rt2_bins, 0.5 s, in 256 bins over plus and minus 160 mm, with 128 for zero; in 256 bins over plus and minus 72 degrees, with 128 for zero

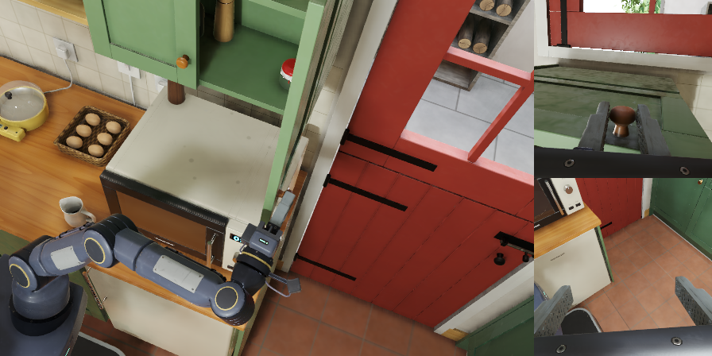R 372 -282 1354, 41 65 -64, 85 -53 1, 110. L 605 396 1518, 10 97 23, -2 23 -97, 28. Camera 649 -112 2327, -10 55 -83, 93 35 12

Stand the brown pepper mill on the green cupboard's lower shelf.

0 128 128 128 128 128 128 0 128 128 128 128 128 128 136
